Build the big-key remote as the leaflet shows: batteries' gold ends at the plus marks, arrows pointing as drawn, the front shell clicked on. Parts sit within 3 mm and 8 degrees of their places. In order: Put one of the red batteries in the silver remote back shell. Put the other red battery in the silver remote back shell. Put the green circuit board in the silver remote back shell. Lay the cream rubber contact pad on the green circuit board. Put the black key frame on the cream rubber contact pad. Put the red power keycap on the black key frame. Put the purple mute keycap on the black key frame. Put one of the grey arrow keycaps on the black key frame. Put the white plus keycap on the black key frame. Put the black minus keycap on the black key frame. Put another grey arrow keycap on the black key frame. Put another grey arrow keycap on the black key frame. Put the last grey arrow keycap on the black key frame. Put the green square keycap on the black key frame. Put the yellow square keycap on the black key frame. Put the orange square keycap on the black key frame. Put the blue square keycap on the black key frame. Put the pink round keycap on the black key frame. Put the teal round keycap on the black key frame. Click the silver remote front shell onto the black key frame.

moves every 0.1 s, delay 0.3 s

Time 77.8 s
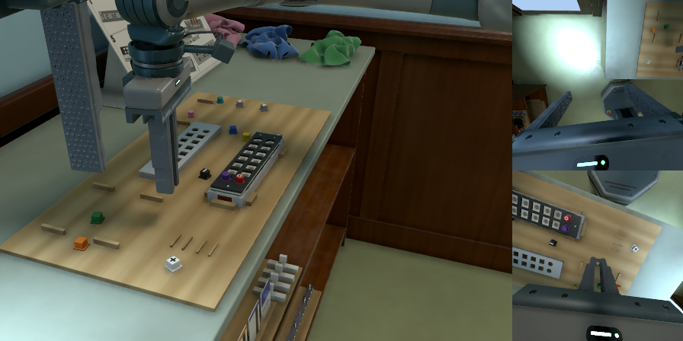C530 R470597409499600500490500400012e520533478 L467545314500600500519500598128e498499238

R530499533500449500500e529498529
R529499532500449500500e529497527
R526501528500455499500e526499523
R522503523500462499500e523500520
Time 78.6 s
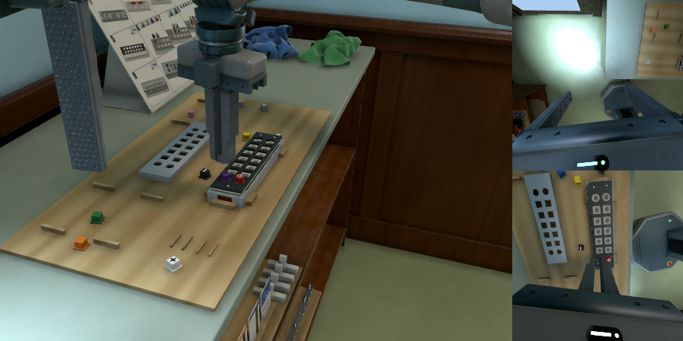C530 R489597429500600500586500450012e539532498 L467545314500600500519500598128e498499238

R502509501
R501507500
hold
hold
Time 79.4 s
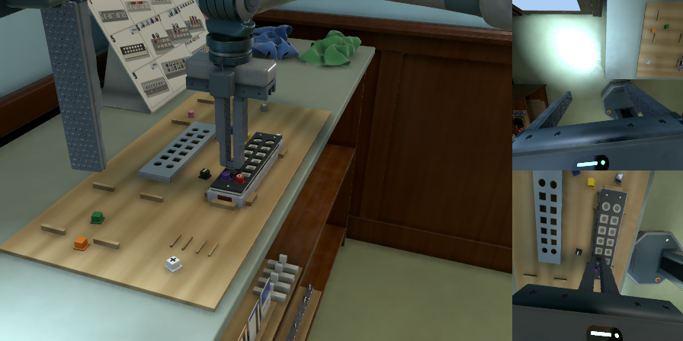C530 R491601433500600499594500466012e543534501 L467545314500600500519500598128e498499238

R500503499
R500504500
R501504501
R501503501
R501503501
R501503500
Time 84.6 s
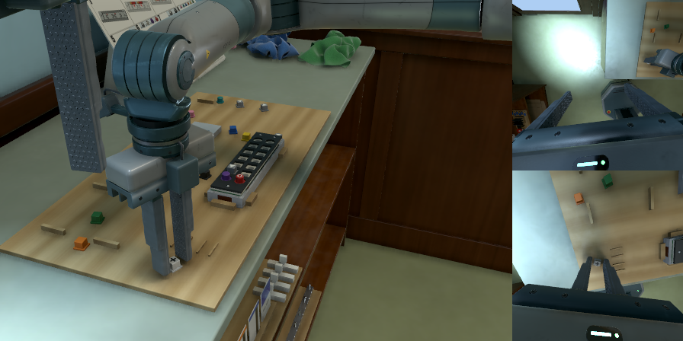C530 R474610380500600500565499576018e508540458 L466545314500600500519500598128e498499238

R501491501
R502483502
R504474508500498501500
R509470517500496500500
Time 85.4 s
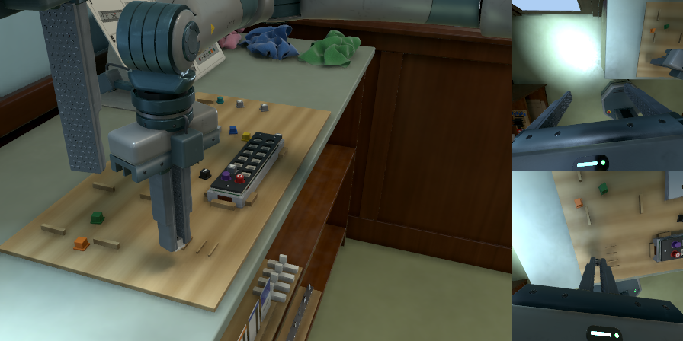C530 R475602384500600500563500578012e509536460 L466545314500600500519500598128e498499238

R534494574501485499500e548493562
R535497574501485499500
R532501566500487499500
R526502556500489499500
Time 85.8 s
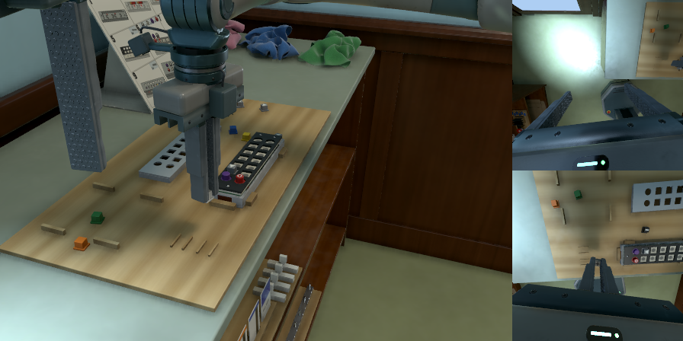C530 R484596404499600500551500586012e520532478 L466545314500600500519500598128e498499238

R519505541501492499500
R513507528501494500500
R508509515
R504509506
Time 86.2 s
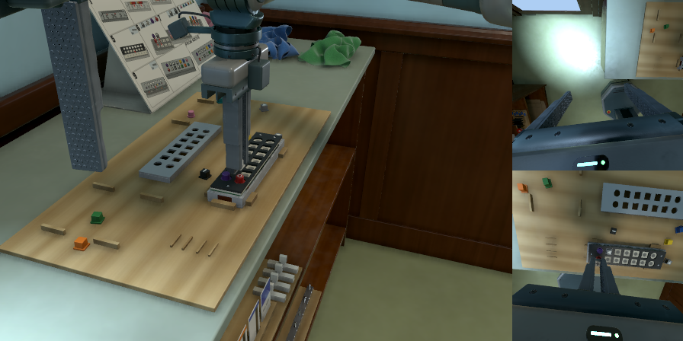C530 R495597426500600499538501593012e538531497 L467545314500600500519500598128e498499238

R502508502
R501507500
hold
hold
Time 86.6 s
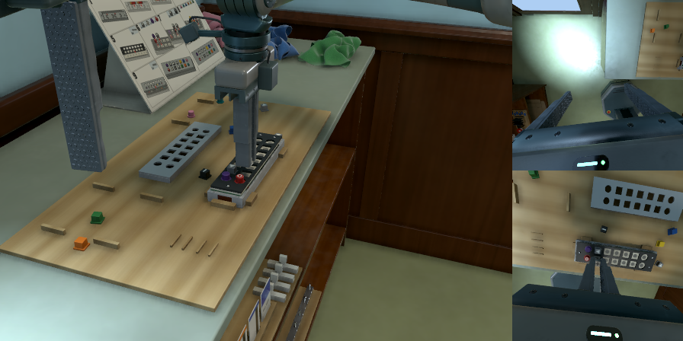C530 R497600431500600500534500594012e544533502 L467545314500600500519500598128e498499238

hold
hold
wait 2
R500499499
hold
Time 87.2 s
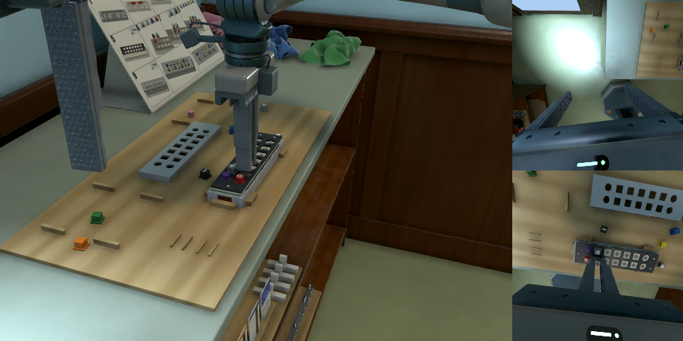C530 R497601431500600500534500594012e544534502 L467545314500600500519500598128e498499238

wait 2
R501500499
hold
R501502499
R501503500
R501503499
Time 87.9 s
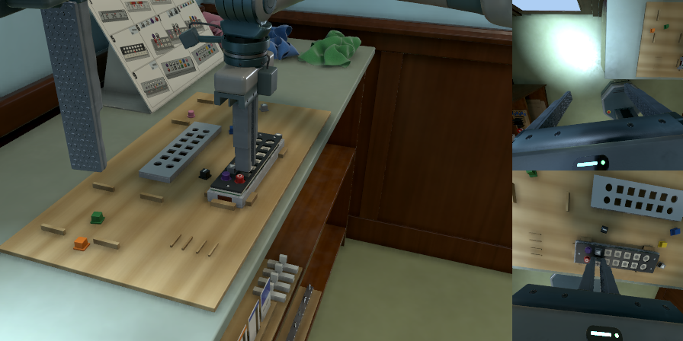C530 R497601431500600500534500594012e544534502 L467545314500600500519500598128e498499238

R500502499
R500502499
R500502499
R500503500
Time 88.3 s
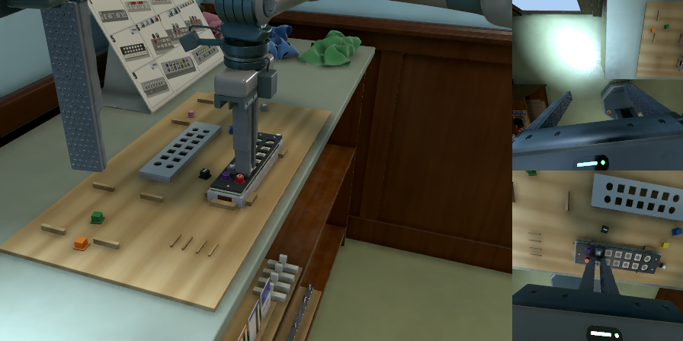C530 R497603431500600500534500594012e544534501 L467545314500600500519500598128e498499238

R501503501
R501503501
hold
hold
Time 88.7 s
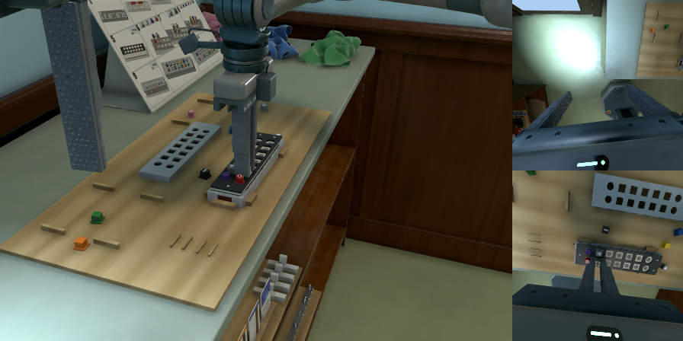C530 R497604431500600500534500594012e543535501 L467545314500600500519500598128e498499238

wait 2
R501499500500500500514
R501499500500500500503
hold
R501495499
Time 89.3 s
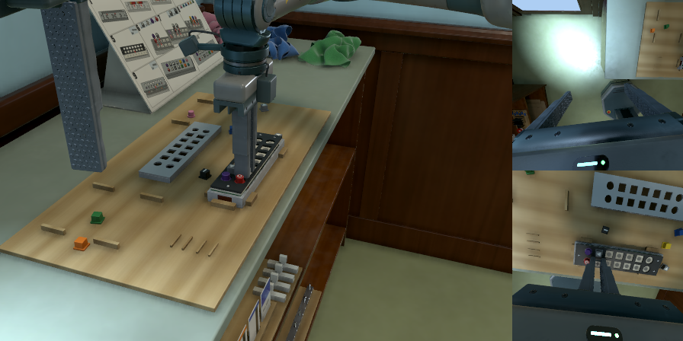C530 R497604431500600500534500594012e544535501 L467545314500600500519500598128e498499238

R501490500
R501484501
R500482501
R497484502500501500500
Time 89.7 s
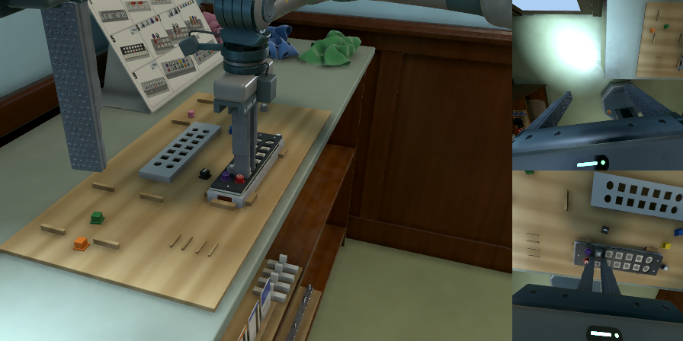C530 R497604431500600500534500594015e544535501 L466545314500600500519500598128e498499238

R490490505500503500512
R479497510500506500500e494496495
R468502515500508500500
R464505517500509500500
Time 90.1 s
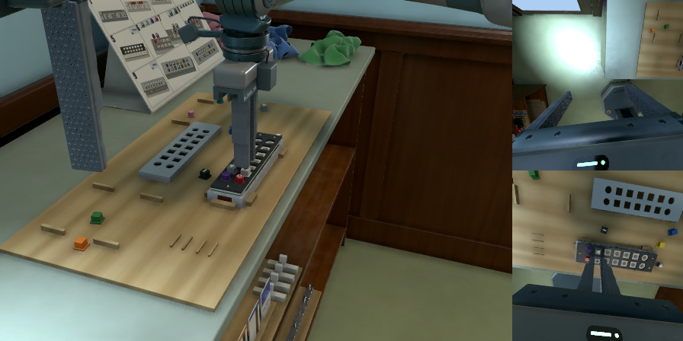C530 R496599431500600500534500594015e544533502 L467545314500600500519500598128e498499238

R466507516500508500500
R473506513500507501500
R482504509
R490502505
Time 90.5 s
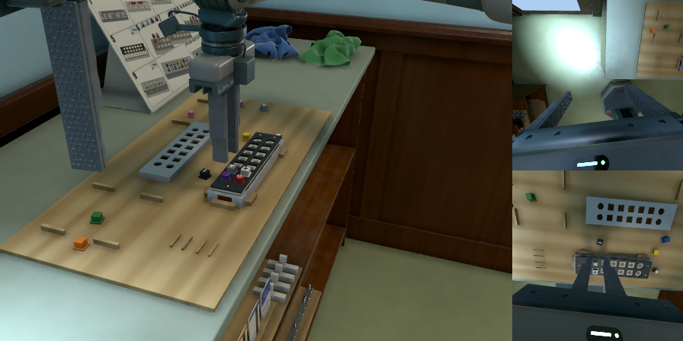C530 R487599435501600500542500591027e542532500 L467545314500600500519500598128e498498238

R496500502500501501500
hold
hold
hold
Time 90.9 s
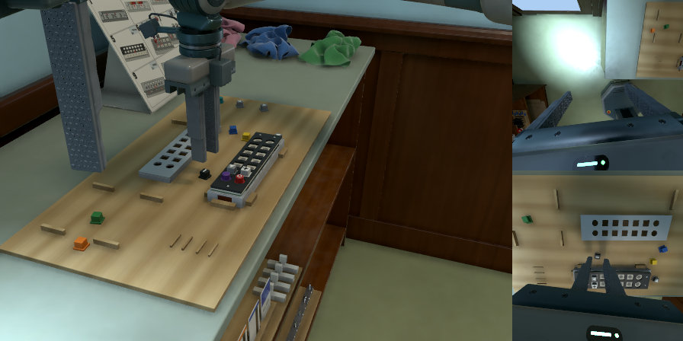C530 R480601439500600500547500588027e540533499 L466545314500600500519500598128e498498238

R501509499
R501519499500499500500
R501524499
R501521500
R500514500
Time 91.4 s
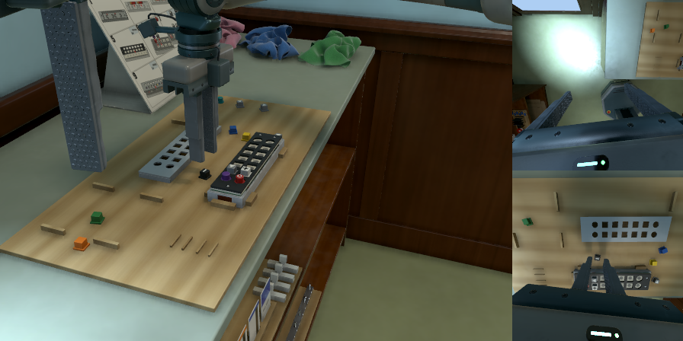C530 R479601439500600500548500588027e540533499 L467545314500600500519500598128e498498238

R501508500
hold
R501501500501500500480
hold
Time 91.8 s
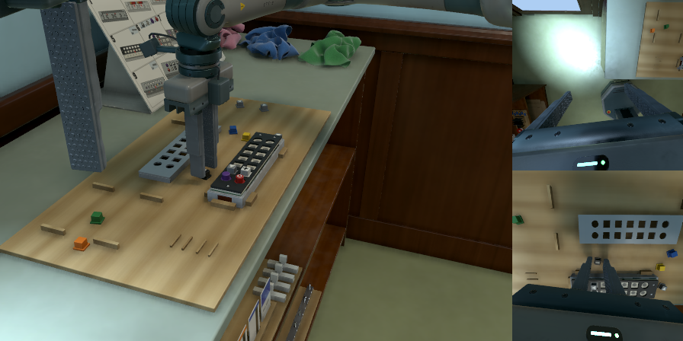C530 R479609439500600500547500588027e540537498 L466545314500600500519500598128e498498238

hold
hold
R501497500
R501491500
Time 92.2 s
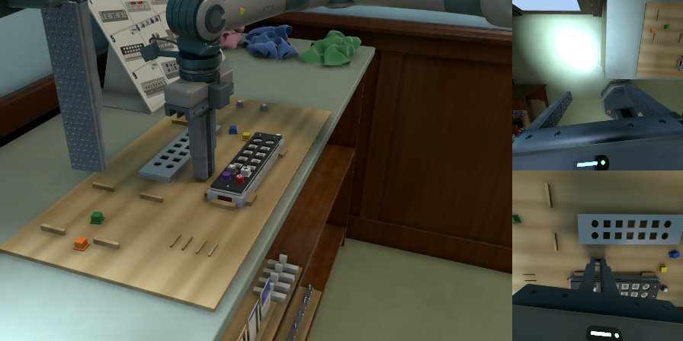C530 R479610439500600500547500588012e540538498 L467545314500600500519500598128e498498238

R501483500
R501474500
R501470499
R504472499500506500500
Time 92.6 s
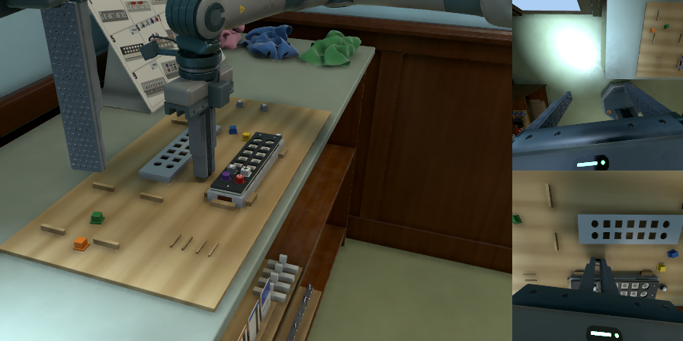C530 R479609439500600501547499588012e540537498 L466545314500600500519500598128e498498238

R507477499500513500500
R514484498500527500500
R520489498500540500500
R525493497499550500500e510498507
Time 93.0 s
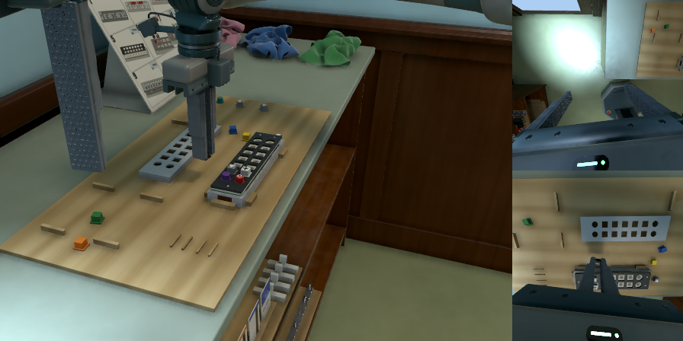C530 R479600439500600501550500587012e540533499 L467545314500600500519500598128e498498238

R528497496499556500500e512499509
R530499496499559500500e513500509
R530500496500560499500e510501507
R527500497500554499500
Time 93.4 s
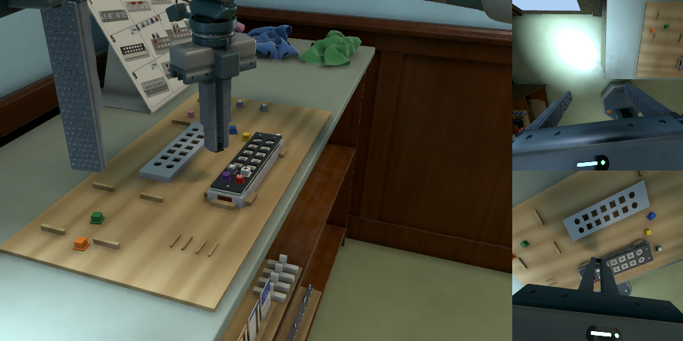C530 R486596438500600500584500555012e543532501 L466545314500600500519500598128e498498238

R523502497500545499500
R517505498500533500500
R511507498500523500500
R507509499500513500500
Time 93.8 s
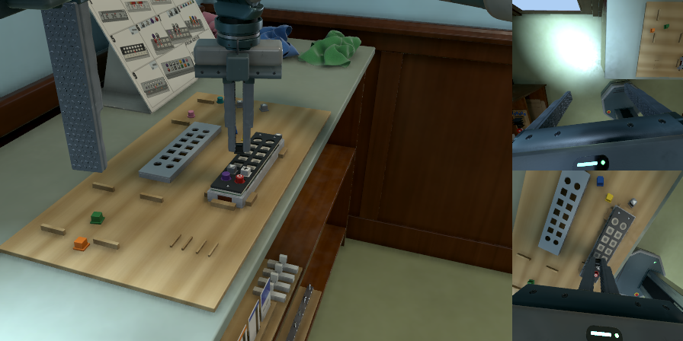C530 R495597437500600500600500492012e547532503 L467545314500600500519500598128e498498238

R503509499
R502508500
R501506500
R501504500
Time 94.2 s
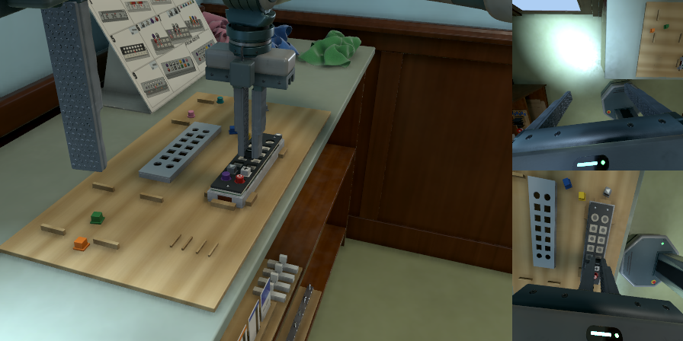C530 R499599436500600500594500466012e549533505 L467545314500600500519500598128e498498238

hold
hold
hold
R501500499
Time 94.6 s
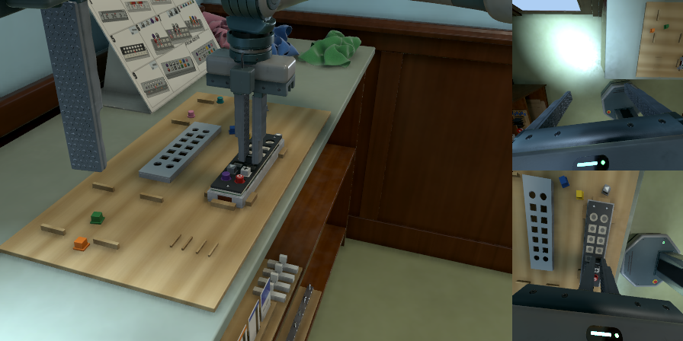C530 R499601436500600500594500466012e549535505 L467545314500600500519500598128e498498238

R501501499
R501502499
R501503499
R501504500
R501504501
